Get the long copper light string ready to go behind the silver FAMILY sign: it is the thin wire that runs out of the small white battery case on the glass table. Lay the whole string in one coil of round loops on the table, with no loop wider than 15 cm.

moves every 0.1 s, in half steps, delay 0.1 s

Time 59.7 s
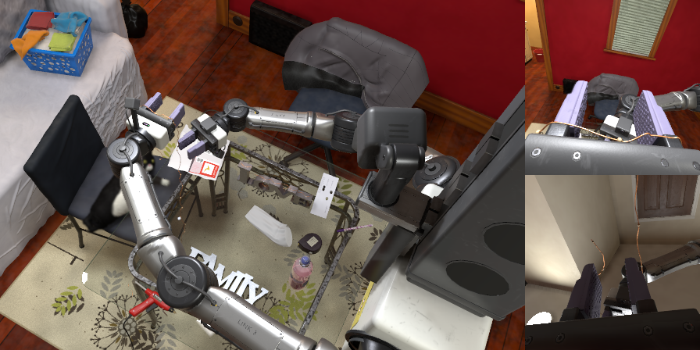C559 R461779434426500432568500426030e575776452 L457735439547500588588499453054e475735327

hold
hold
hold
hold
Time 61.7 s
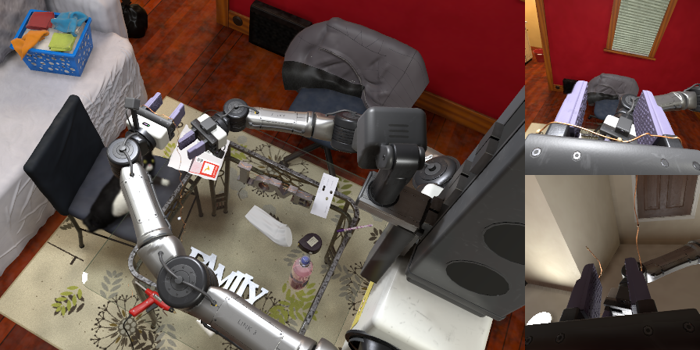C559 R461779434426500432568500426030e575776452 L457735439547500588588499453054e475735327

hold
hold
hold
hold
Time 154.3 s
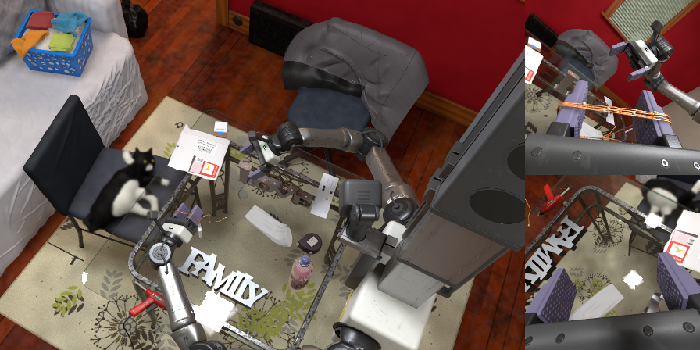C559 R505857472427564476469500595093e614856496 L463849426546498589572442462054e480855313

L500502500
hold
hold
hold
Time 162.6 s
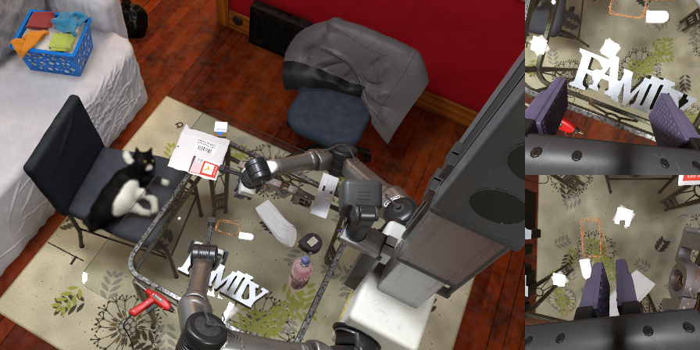C559 R496894459472596502513501599003e585867484 L474876397501588547595514472094e480792306

R471584455497520470500 L472448414516508509500
R473580459496520472500 L476454426514506508500
R481574470497516477500 L485466447510504506500e511514414
R487566478497512482500 L492480467507502504500e506520443
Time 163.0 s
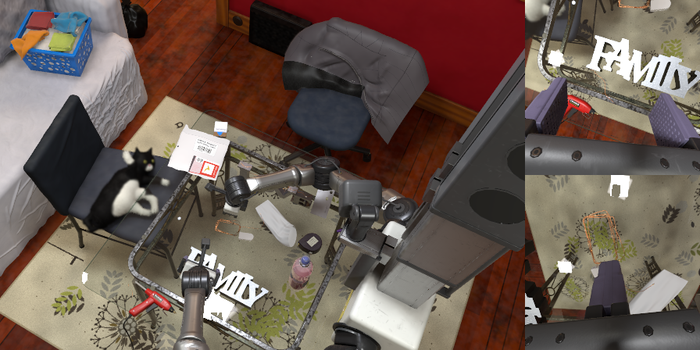C559 R491911450492600503527500596000e573872473 L470867381498583556592523469094e482792283

R495558485497508489500 L496494486e502514473
R497548489498506492500 L499498497e501504491
R497536494499504495500 Le500502500
R498520496498502496500
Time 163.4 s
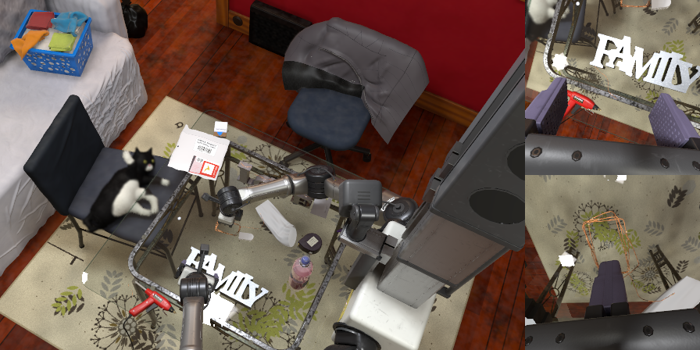C559 R490922448500600501532499595000e569875467 L469866379497582557592524469094e483794279

R499510497
R500502500500500500500
hold
hold
hold
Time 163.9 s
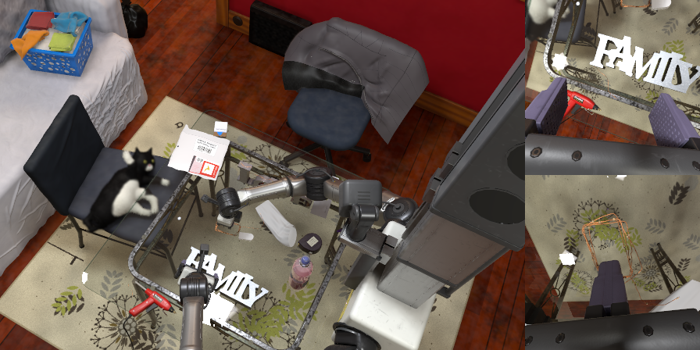C559 R490923448500600500532500595000e569875467 L469866379497582557592524470094e483794279

hold
R500508500
R500516500
R501530498
R499538497
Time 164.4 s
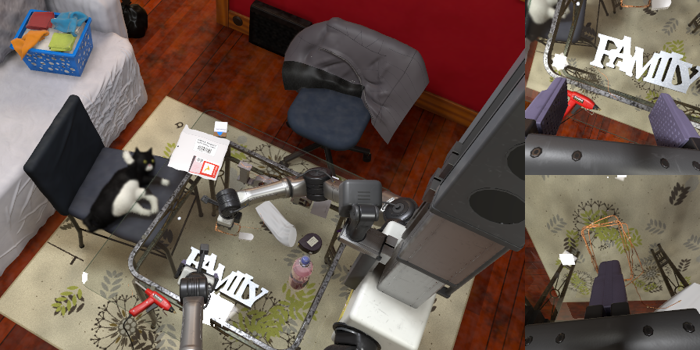C559 R490926448500600500532500595000e569876466 L469866379497582557592524470094e483794279

R499538497
R500530500
R500520500
R500512500
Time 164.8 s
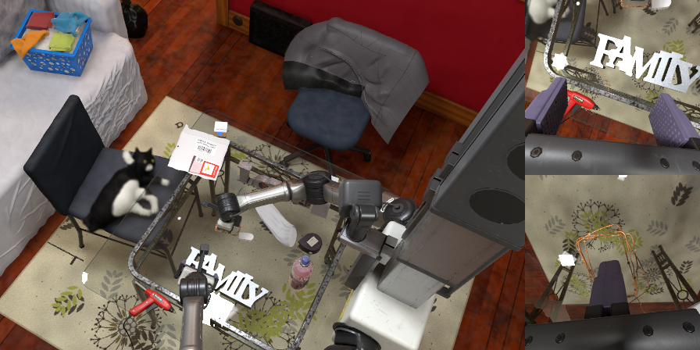C559 R490933447500600500532500595000e569878464 L469866379497582557592524469094e483794279

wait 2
R500502500500500500540
R500502500500500500540
R500502500500500500540
R500502500500500500540
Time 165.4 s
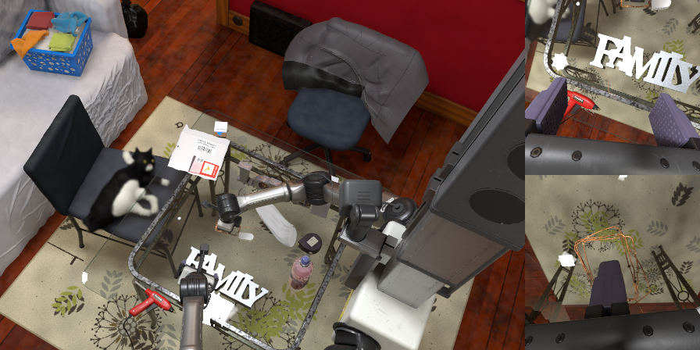C559 R490933448500600501532499595004e569878464 L469866379497582557592524469094e483794279

R499502497498500499540
R499502495498500499540
hold
hold
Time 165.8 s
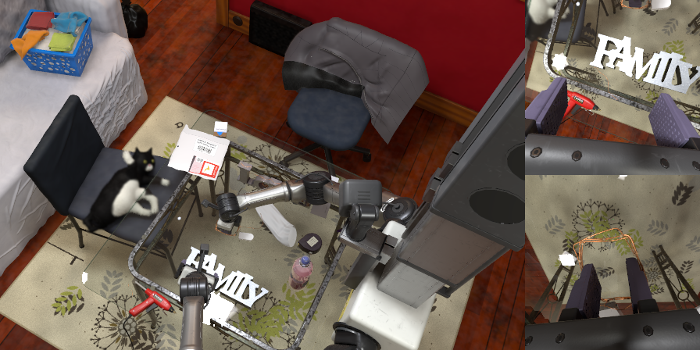C559 R489933447500600500532500595041e569878464 L469866379497582557592524470094e483794279

hold
hold
hold
R502502504500500500500
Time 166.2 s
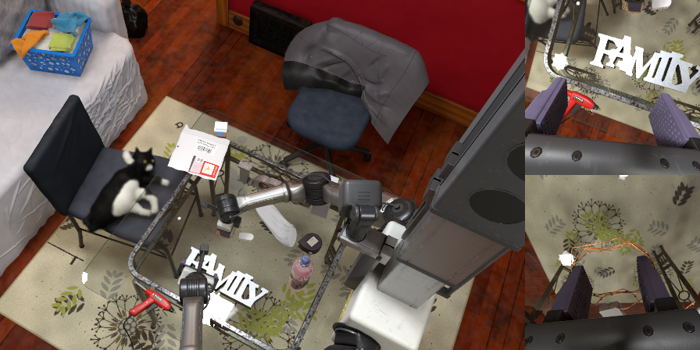C559 R489933447500600500532500595054e569878463 L469866379497582557592524470094e483794279

hold
hold
R502502504500500500490
R505502508500500500490
R503502506500500500490
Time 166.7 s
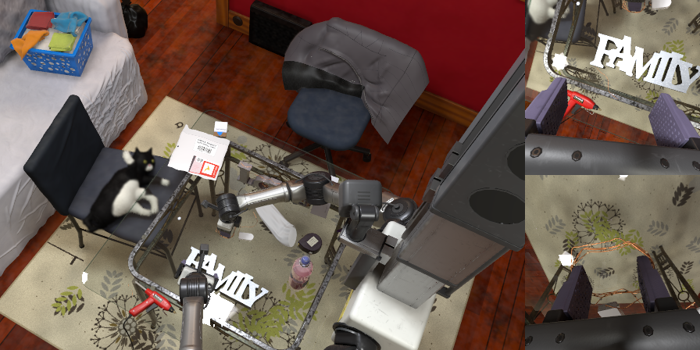C559 R490933448500600500532500595053e569878464 L469866379497582557592524469094e483794279

hold
R500502500500500500490
R500502500500500500490
R500498500
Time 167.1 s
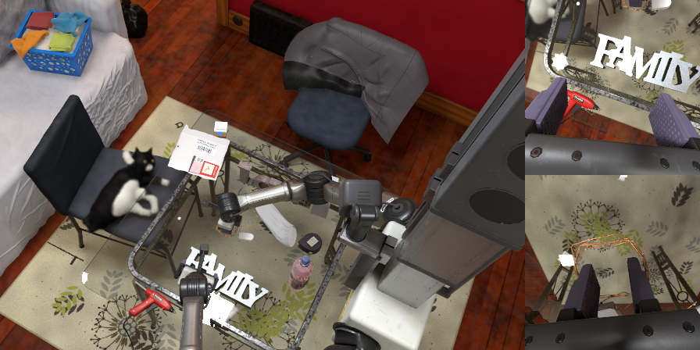C559 R490933448500600500532500595033e570878464 L469866379497582557592524469094e483794279

R500492500
R501478498
R502464501501500503540
R506456501503500506540
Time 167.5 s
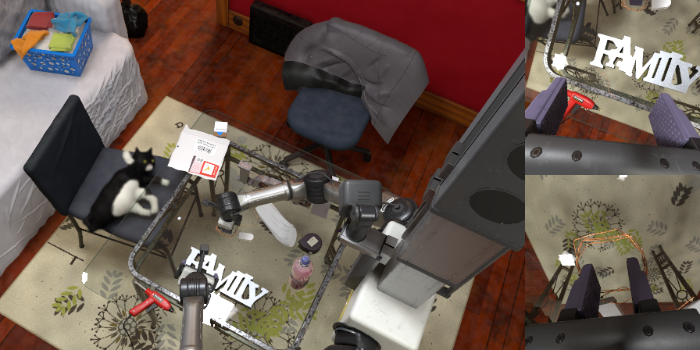C559 R490929448499600500531500595033e570877466 L469866379497582557592524469094e483794279

R512452503505500512540
R520450502507500523540
R527450505511500529540
R532450505510498534540
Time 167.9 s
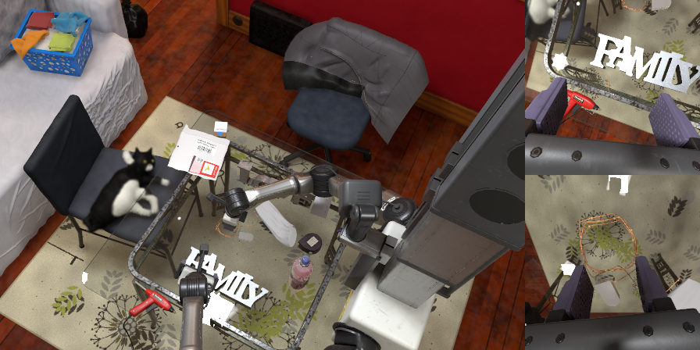C559 R494919449484599506532500595059e578876473 L469866379497582557592524469094e483794279

R532450505512498535535
R532448505511498537500
R532450505512500535500
R530454504511500532500
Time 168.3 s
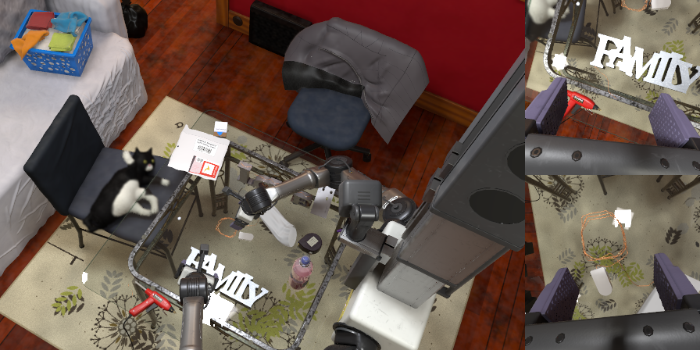C559 R501908450459590513531500595094e592876481 L469866379497582557592524469094e483794279

R526458504509498528500
R517470503507498520500
R511482502505500512500
R504492500501500505500
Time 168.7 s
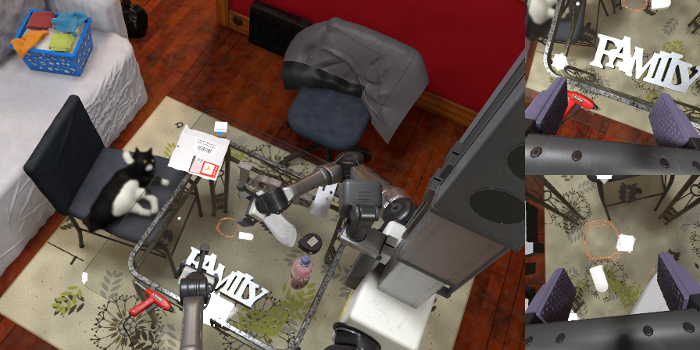C559 R505901450446582518530500595094e599875484 L469866379497582557592524470094e483794279

hold
hold
R500502500499506497460
R502502501499512495460
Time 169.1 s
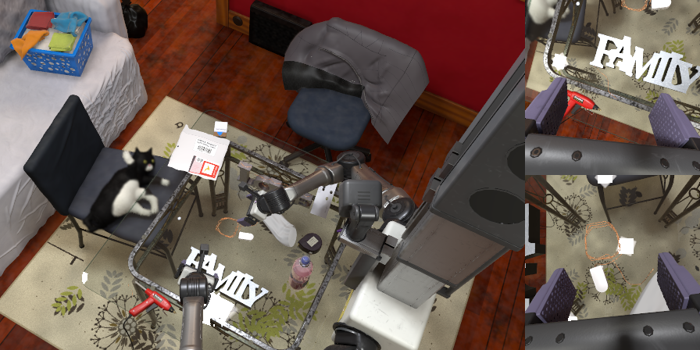C559 R505901450446582518531500595094e599875484 L469866379497582557592524470094e483794279

R505504503496522491460
R509506505494534487460
R512512507490548482460
R515516506485558477460e466510480
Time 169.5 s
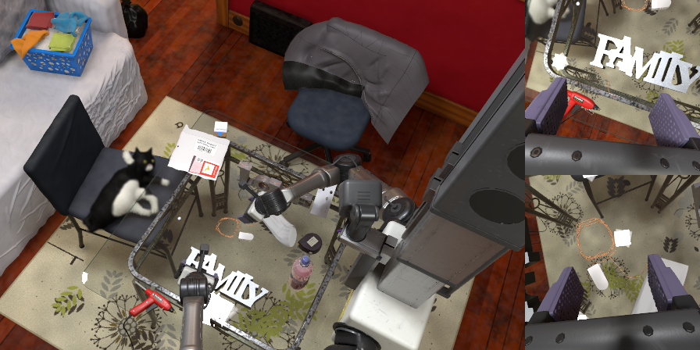C559 R507902452459587525553500585065e595877481 L469866379497582557592524470094e483794279

R517518503481562477460e464488495
R516518505479562481468e465470507
R518520506478562482500e474466513
R516524505477562484500e483478506
